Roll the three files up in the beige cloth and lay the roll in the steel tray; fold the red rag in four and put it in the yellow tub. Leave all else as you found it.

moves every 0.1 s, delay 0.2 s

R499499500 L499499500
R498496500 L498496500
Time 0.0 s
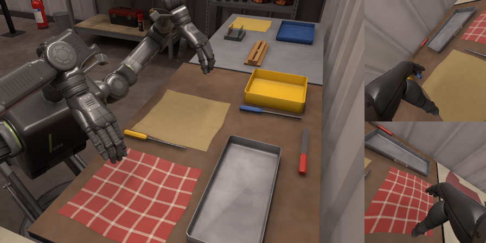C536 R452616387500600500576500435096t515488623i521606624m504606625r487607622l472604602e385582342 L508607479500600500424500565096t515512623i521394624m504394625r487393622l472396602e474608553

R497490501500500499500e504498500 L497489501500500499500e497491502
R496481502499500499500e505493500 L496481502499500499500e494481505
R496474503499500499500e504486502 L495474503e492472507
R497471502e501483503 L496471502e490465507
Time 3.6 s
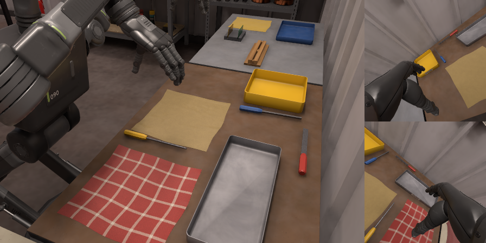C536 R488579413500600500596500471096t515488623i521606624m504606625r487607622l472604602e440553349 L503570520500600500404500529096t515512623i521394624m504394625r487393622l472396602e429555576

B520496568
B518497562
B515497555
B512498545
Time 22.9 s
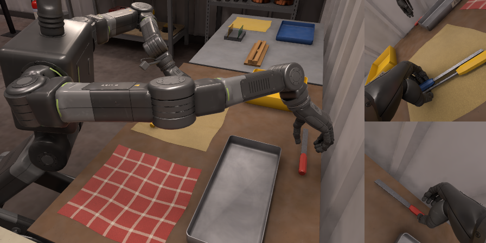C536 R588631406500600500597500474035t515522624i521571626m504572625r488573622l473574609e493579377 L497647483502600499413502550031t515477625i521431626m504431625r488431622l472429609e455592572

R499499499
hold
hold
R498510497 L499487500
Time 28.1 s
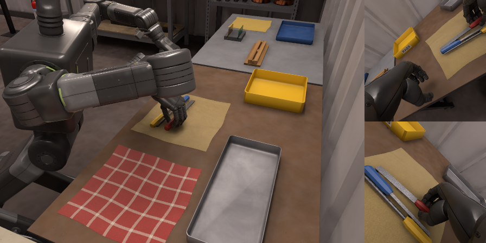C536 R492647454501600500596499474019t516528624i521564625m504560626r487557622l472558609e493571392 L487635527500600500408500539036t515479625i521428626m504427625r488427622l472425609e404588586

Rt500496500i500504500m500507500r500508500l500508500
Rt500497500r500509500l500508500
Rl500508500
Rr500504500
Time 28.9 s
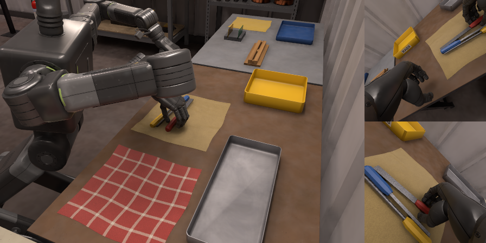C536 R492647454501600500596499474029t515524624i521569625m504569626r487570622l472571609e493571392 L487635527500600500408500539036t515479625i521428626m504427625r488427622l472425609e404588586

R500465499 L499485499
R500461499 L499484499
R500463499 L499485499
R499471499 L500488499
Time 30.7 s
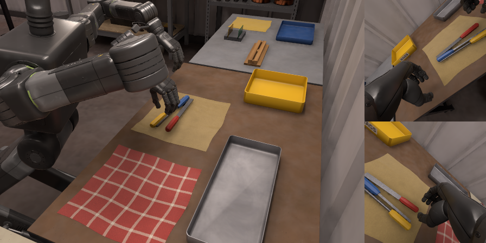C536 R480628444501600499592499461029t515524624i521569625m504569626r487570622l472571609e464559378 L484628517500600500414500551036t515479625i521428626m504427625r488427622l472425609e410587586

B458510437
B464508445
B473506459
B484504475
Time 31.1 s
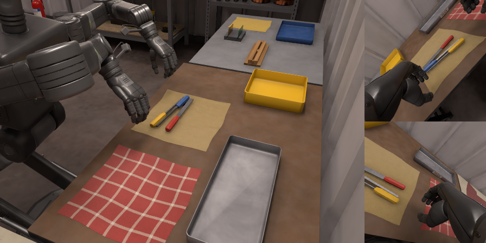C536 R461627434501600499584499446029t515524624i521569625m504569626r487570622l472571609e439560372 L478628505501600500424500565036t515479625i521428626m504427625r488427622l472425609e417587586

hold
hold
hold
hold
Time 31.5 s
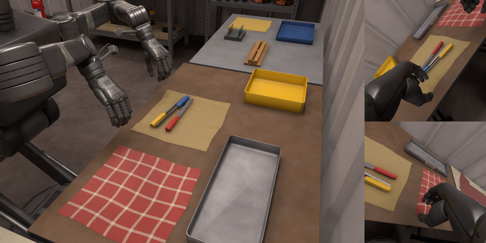C536 R451627431501600499579498439029t515524624i521569625m504569626r487570622l472571609e424560371 L475628500501600500429501571036t515479625i521428626m504427625r488427622l472425609e421587586

hold
hold
hold
hold
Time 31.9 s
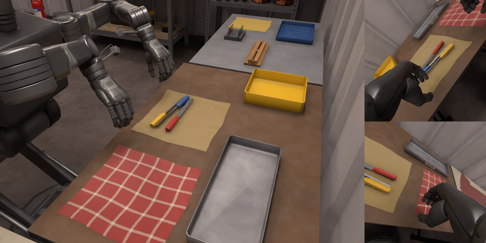C536 R452628431501600499579499439029t515524624i521569625m504569626r487570622l472571609e424560371 L475628500500600500429500571036t515479625i521428626m504427625r488427622l472425609e421587586

R504503506500497500500i500501500m500501500l500501500 L505503501500495500500
R510507513500494500500t500497500i500504500m500504500r500503500l500504500 L511506503500490500500
R516511522500490500500 L516510505500486500500
R519514527501488501500i500502500 L520513506500483500500
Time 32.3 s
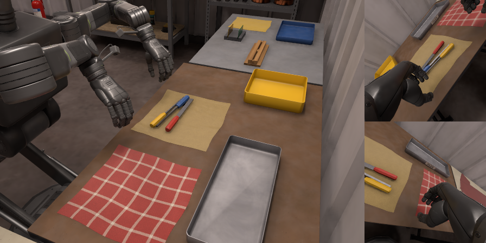C536 R453628432501600499581499441030t515524624i521569625m504569626r487570622l472572609e426561372 L476628500500600500427500568036t515479625i521428626m504427625r488427622l472425609e422587585

R520515528501487501500 L521514506500481500500
R519514525501488500500 L520513505500482500500
R513514517501491499500 L514513504501487500500
R506513509500495499500 L508514502501492500500
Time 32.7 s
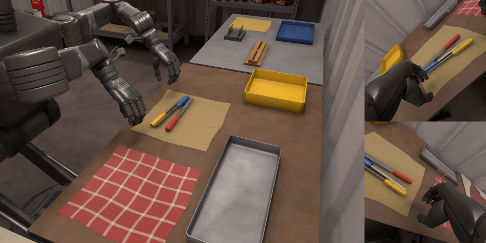C536 R460633442500600499588500453036t515522624i521572625m503573626r487573622l472575609e429564378 L484633503500600500414500551036t515479625i521428626m504427625r488427622l472425609e425587584

R501508503500498500500 L503509501
R499502501
hold
hold
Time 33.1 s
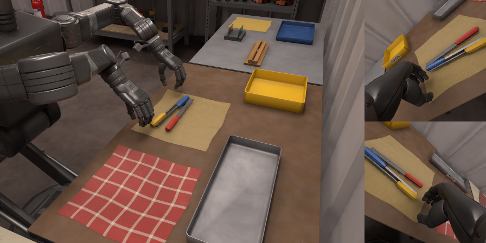C536 R464639447500600499592500461036t515522624i521572625m503573626r487573622l472575609e431568381 L488639504499600500408499539036t515479625i521428626m504427625r488427622l472425609e428588583

L499499499
hold
hold
L499499499
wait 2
R499511499 L501510501500500499500
R499522499500501499500 L503521503500501499500
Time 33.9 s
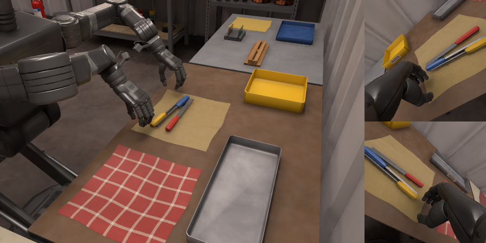C536 R464639447500600500592500461036t515522624i521572625m503573626r487573622l472575609e431568381 L488639504500600500408500540036t515479625i521428626m504427625r488427622l472425609e428588583

R498526499e506524503 L502525503
R499520499e505528500 L501520501
R499512499 L499512499
L498505499500500500500
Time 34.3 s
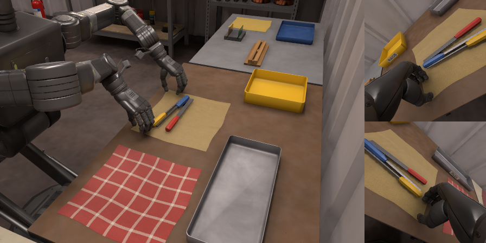C536 R464647447501600499592499460036t515521624i521572625m504572625r487573622l472575609e433575381 L490647505501600500409501540036t515479625i521428626m504427625r488427622l472425609e428589583

R499505499m501500500 L499505500
Lt502500500i501499499
hold
Lt502500500
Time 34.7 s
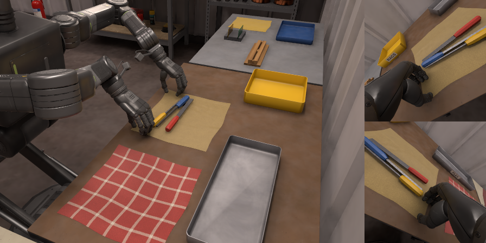C536 R464647447501600500592499460035t515522624i521572625m504572625r487573622l472575609e433577381 L489647505501600500409501541036t514479624i521428625m504427625r488427622l472425609e428589583

R500504499t500499501 L500504500
Rt500504501i500495500m500495501r500494500l500495500 Lt501496500i500503500m500505500r500506500l500505500
Rm500495500
Rt500505500i500494500m500495500r500494500l501495500 Lr500506500l500505500
Rt500507500i500494500m500495500r500494500l501495500 L500503499t501496500i500503500m500504500r500506500l500505500
Ri500494500m500495500r500494500l500495500 Lt501496500m500504500r500506500l501505500
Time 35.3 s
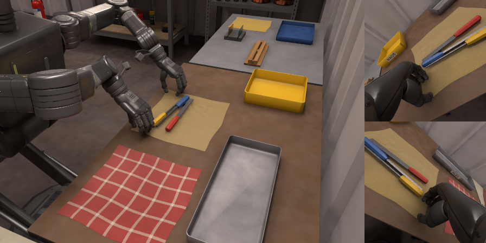C536 R464647447501600500592500460030t515523625i521568626m504568625r487567622l472570609e433577381 L489647505501600500409501541032t514478624i521430625m504431625r488433622l472430609e428589583

Rt501502500i500494500m500495500r500494500l500495500 Lt501496500i500503500m500504500r500506500l501506500
Rt501501499i500494500m500495500r500494499l500495500 Lt501495500i500503500m500505500r500506500l500506500
Ri500494500m500495500r500494499l500494500 Lr500506500l500505500
Ri500494500m500495500r500494500l500494500 Lt501499500i500503500m500505500r500506500l500505500
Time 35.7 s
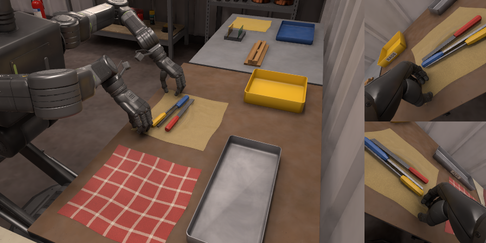C536 R464647447500600500592500460023t514525625i521562626m504563625r487561622l472565609e433577381 L489647505501600500409500540029t514478624i521433625m504435625r488439622l473435609e428589583

Ri500493500m500495500r500495500l500494500 Lt501500500i500503501m500505500r500506500l500506500
Ri500493499m500495500r500495500l500494500 Li500503501m500505500r500506500l500505500
Ri500492498m500495500r500495500l500494500 Li500504500m500505500r500506499l500506500
R498504499500500501500m500495500r500495500l500494500 Li500506500m500505500r500505499l500506500
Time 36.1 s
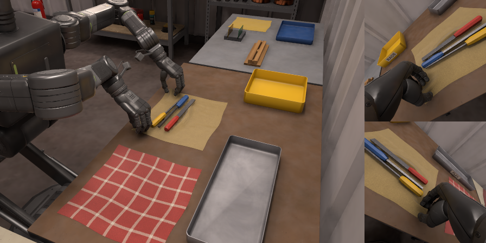C536 R464647447501600500592499460016t515525624i521554626m504557626r487553622l472557610e433577381 L489647505501600500409501541024t514478624i521437625m504441625r487447622l472443609e428589583

Rm500495500l500495500 Li500506500m500505500l500506500
Rm500495500 Li500506500m500505500
Rt500503500m499498500 L499504500i500506500m500505500
Rt501515498i499496499m500499499 Li500506500m500505500
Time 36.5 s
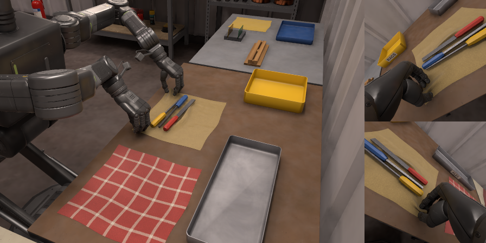C536 R464647447501600500592500460008t515526624i521547624m504550625r487548622l472550610e433577381 L490647504501600500409501541018t514478624i521443626m504447626r487453621l472450610e428589583

Rt503526492i499490495m500496497 Li500506499m500505500
Rt504532488i498486493m501493496 Lt501495500i500506499m500501500
Rt503528488i498485493 Lt502482497i499507497m500502498
Lt503470492i498511495m500505497
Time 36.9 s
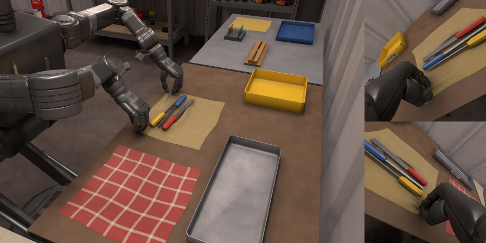C536 R464648447500600500592500460000t515534623i522546624m504547624r487547622l472549610e433577381 L490647505501600500409501541011t514478624i521450625m504453625r487453621l472451609e428589583

Rt503528488i497484492m500493497 Lt504464487i498514493m500508496
Rm500492497 Li499513494m501508497
Li499514493
Rt504529488 Lt504470487i498516492
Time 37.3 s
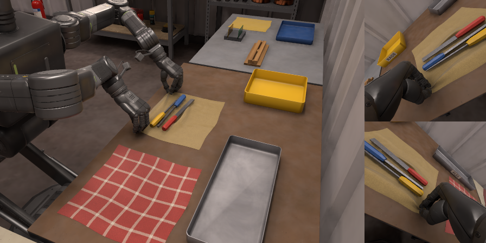C536 R464648447501600500592500460000t515535623i521547624m505546624r487547622l472549610e433577381 L489648505501600500409501540000t515468624i520455624m504456623r487453621l472451609e428589583

hold
Lt503469487
Lt503469487
R500500498t504529487 L500500499
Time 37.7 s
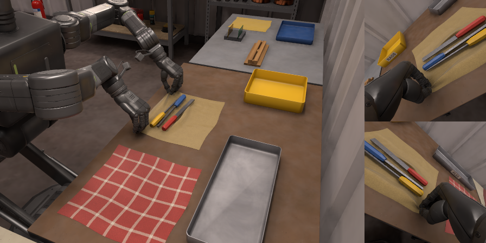C536 R464648447501600500592500460000t515536623i521548625m504546624r487547622l472549610e433577381 L489648505501600500409501540000t516467624i522454624m506456625r487453621l472451609e428589583

R500493498 L500493499
R500486498 L500486499
R499482499 L499481499
R498484499 L498484499
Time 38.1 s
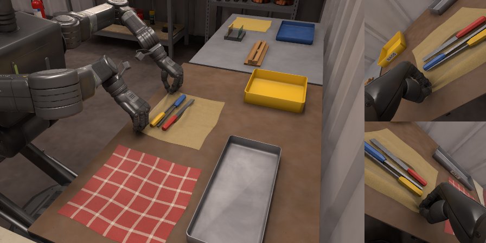C536 R464645446500600500592500460000t515536623i521548625m504546625r487547622l472549610e432575381 L490645505501600500409501540000t516466624i522453624m506455625r487453621l472451609e428589583

hold
hold
R500499500
hold
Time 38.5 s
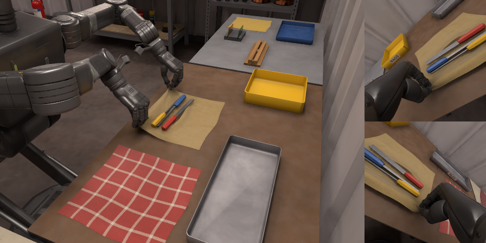C536 R464642446500600500592500460000t515536623i521548625m504546625r487547622l472549610e432573380 L490642505501600500409501540000t516466624i522453624m506455625r487453621l472451609e428588583

hold
hold
hold
hold
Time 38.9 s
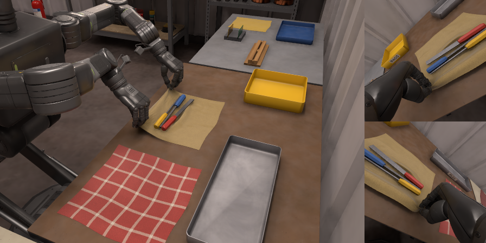C536 R464641446500600500592500460000t515536623i521548625m504546625r487547622l472549610e432573380 L490642505501600500409501540000t516466624i522453624m506455625r487453621l472451609e428588583

hold
hold
hold
hold
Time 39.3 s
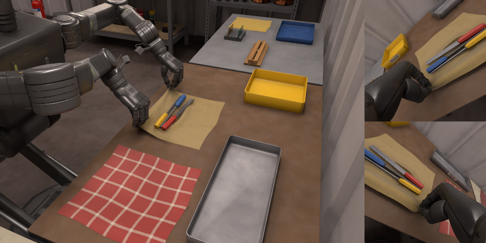C536 R464641446500600500592500460000t515536623i521548625m504546625r487547622l472549610e432573380 L490642505501600500409501540000t516466624i522453624m506455625r487453621l472451609e428588583

R506492497 L506491495
R515485495 L514484490
R524486490 L523485486
R528493487 L528493486
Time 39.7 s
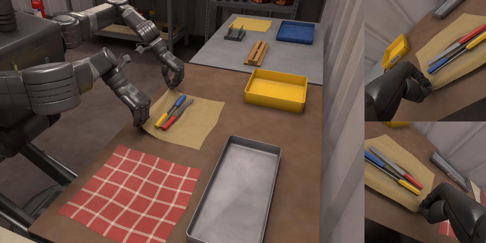C536 R467639446500600500592500460000t515536623i521548625m504546625r487547622l472549610e431572379 L492639503501600500409501541000t516466624i522453624m506455625r487453621l472451609e431588582

R529502486 L529501487
R527508487 L527507488e523500485
R521511490 L522511490500500500500
R515510493t503527488 L516510492500500500500t503470488i497516492l500499500
